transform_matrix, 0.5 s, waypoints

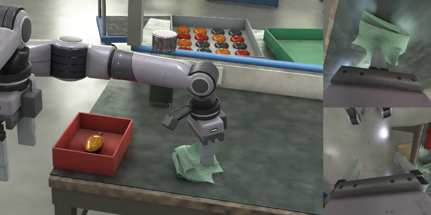R 339 37 978, 0 0 -100, 0 100 0, 94. L 624 417 780, 13 7 -99, -48 88 0, 0. Camera 668 -635 1441, -13 88 -45, 98 18 6
right matrix: -1.000 0.000 0.001 0.339 0.000 1.000 0.001 0.037 -0.001 0.001 -1.000 0.978; gripper: 0.094
left matrix: -0.867 -0.481 0.130 0.624 -0.475 0.877 0.074 0.417 -0.149 0.002 -0.989 0.780; gripper: 0.000

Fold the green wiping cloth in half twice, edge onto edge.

right matrix: -1.000 0.000 0.000 0.339 0.000 1.000 0.001 0.037 0.000 0.001 -1.000 0.978
left matrix: -0.727 -0.674 0.132 0.622 -0.662 0.739 0.124 0.442 -0.181 0.003 -0.983 0.777
